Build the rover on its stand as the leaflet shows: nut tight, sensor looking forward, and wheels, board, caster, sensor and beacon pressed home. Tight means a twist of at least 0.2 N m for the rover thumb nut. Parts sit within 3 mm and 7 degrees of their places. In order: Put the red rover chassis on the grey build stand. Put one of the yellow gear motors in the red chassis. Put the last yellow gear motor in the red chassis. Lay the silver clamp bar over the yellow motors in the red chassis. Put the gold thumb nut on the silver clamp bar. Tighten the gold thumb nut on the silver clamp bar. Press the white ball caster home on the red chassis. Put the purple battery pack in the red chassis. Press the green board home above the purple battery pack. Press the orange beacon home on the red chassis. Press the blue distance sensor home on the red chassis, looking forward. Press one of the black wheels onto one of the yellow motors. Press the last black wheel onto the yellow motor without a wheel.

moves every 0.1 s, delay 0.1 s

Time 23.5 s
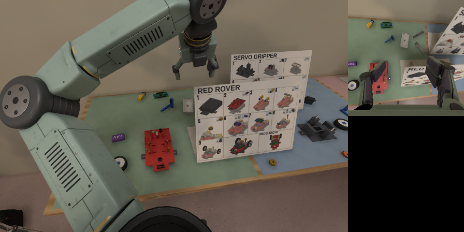C545 R514565364507588546598486512095e434550307 E492545

hold
hold
hold
hold
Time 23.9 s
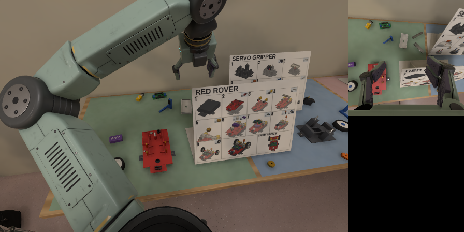C545 R514564364507588546598486512095e434550307 E492545

hold
hold
R491500510500507507485
R481500521500515514500
R473501529501521517500
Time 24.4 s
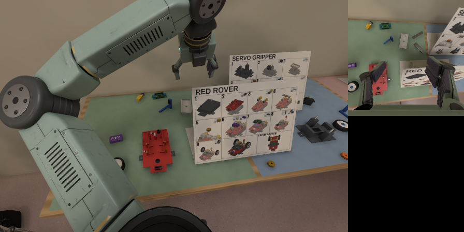C545 R511564367504589546600493505092e434550307 E492545

R468503534502526518500
R466506537503528518500
R467507537504528517500
R467509537504528517500
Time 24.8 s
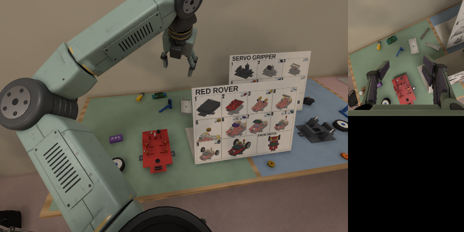C545 R498566381499588547593519468080e432553306 E492545

R465511538503528518500
R465514538502528519500
R466516538501528520500
R467519537501527521500
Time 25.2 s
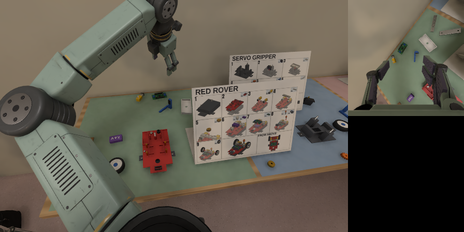C545 R483571398496586550563541434080e430556306 E492545

R468522536500526521500
R469525534498524523500
R472526531495521525500
R475527528492517527500e519498518
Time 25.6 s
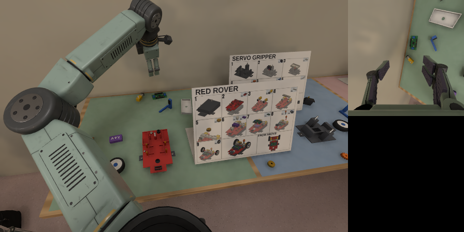C545 R469581412487585550520552417080e433557309 E492545

R477528525490513529500e524498521
R479530522488510530500
R481532519487508529500
R483536517486506529500
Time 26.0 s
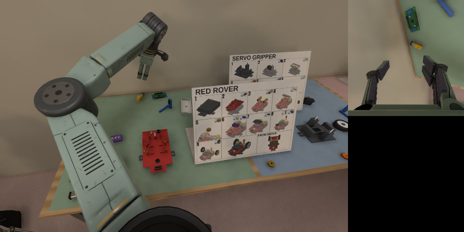C545 R458594423460582540483537408080e445557319 E492545

R485542516485504528500
R488549513486503525500
R491552510490502520500
R495545506494501513500
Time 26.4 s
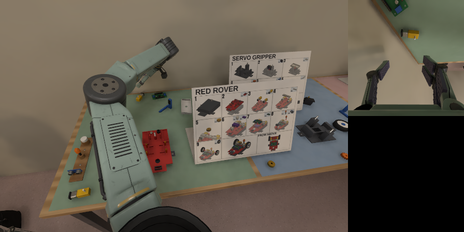C545 R452613429433569527469506405080e460566330 E492545

R499534503497500506500
R501518500
hold
hold
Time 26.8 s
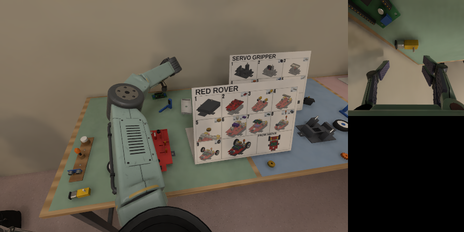C545 R451625430427564524469500405080e463571332 E492545

hold
R500510500
R500519499
R500523499
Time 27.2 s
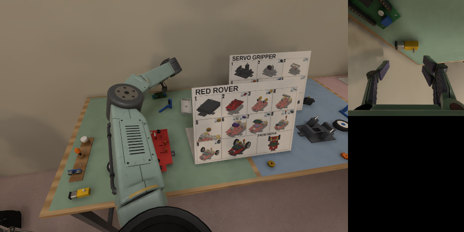C545 R451627430427564524469500405080e463573332 E492545

R501521500
R501516500
R500510500500500500471
R499504500
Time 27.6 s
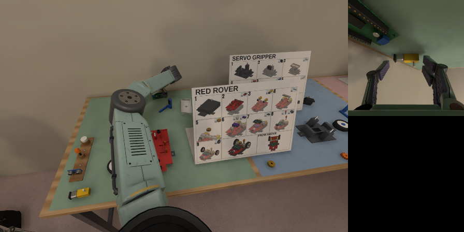C545 R451635430427564524469500405080e464577332 E492545

hold
hold
hold
hold
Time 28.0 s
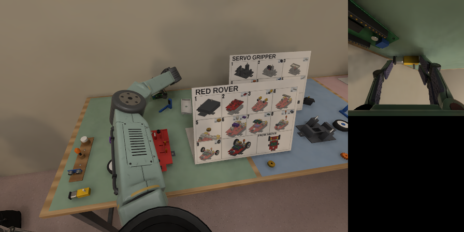C545 R451636430427564524469500405063e464577333 E492545

hold
hold
R500498500
R500485500
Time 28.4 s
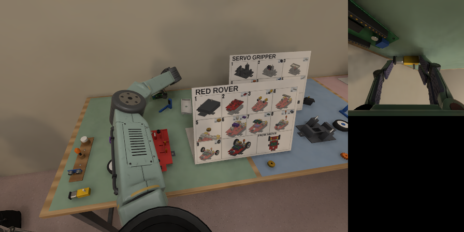C545 R451636430427564524469500405063e464577332 E492545

R500469500
R500454499501500499500e494479497
R501445498501500498500
R501444496501501496500
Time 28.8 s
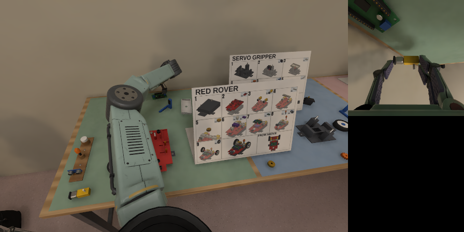C545 R451621429428565525468501405063e461568331 E492545

R501444495501502495500
R501444493502502492500
R502443491504503489500
R503446486506505483500
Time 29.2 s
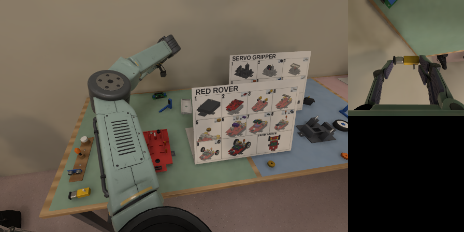C545 R452597427436571529466507406063e455554324 E492545

R504451482507506478500
R505461478509507474500e456492466
R506473477510508473500
R504486480509508476500
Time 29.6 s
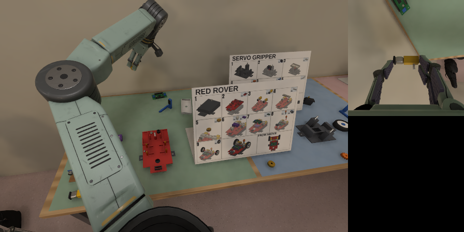C545 R454577419464583544463530412063e437549310 E492545

R503494485507506481500
R502499491504503489500
R501501497501501496500
hold
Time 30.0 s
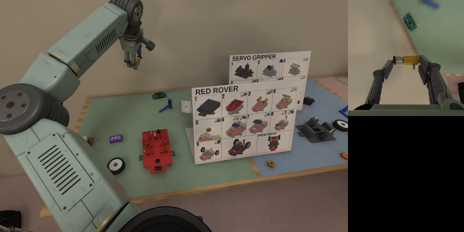C545 R455574413487584553465546418063e429553303 E492545

hold
hold
hold
R499500500
hold
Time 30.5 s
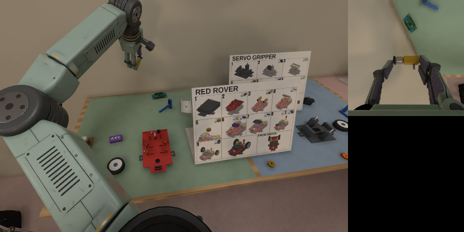C545 R455575413487584553466546418063e429554303 E492545

hold
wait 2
B498496500
B496491500
B495486500
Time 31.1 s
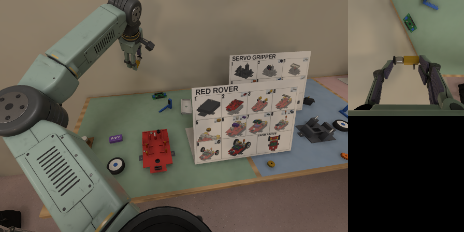C545 R455575413487584553466546418063e430554302 E492545

B494483500
B492478500
B490474500
B488470500
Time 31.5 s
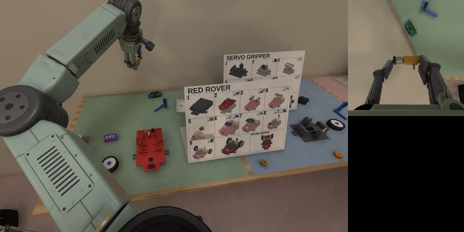C545 R455575413487584553466546418063e431554302 E492545

B487467501
B486465501
B485462500
B484459500
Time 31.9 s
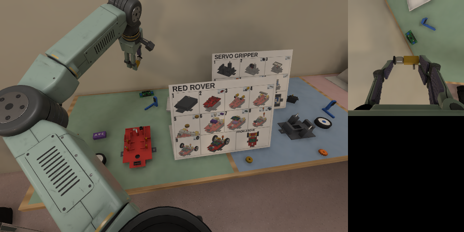C545 R455575413487584553466546418063e431554302 E492545

B484458500
B484457501
B484457500
B483456500
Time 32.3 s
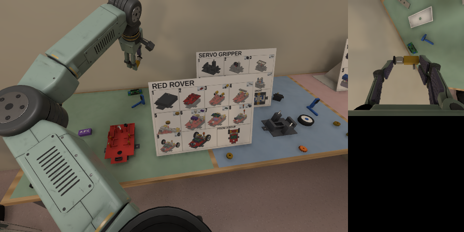C545 R455575413487584553466546418063e431554302 E492545

B483457500
B484458501
B484459501
R500500500 B485460500
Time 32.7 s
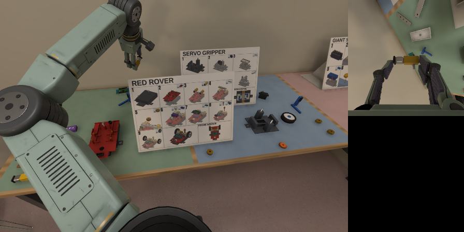C545 R455575413487584553466546418063e431554302 E492545

B486463500
B487465500
B487467500
B489471500
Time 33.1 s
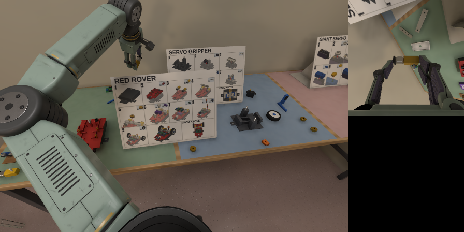C545 R455575413487584553466546418063e431553302 E492545

B490475501
B492479501
B493483500
B495487500
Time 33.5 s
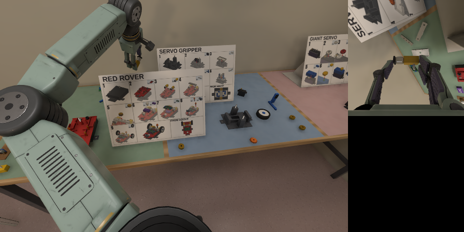C545 R455575413487584553466546418063e430553302 E492545

B497492500
B499496500
hold
hold
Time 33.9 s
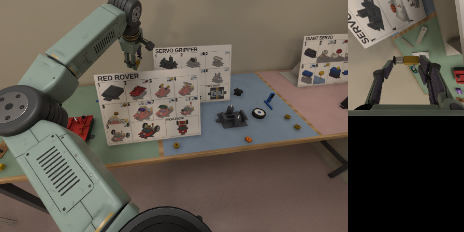C545 R455575413487584553466546418063e429553303 E492545

hold
hold
R499491498500499499500
R498481495500496498500
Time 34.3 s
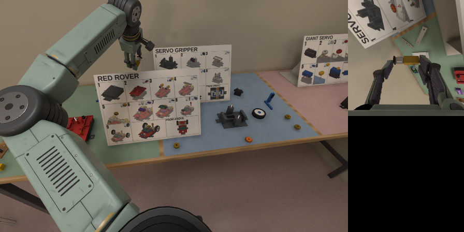C545 R455574413487584553466546418063e429553302 E492545

R493472485501487494500
R488469474503477489500
R483473467503471486500
R482482465503470484500
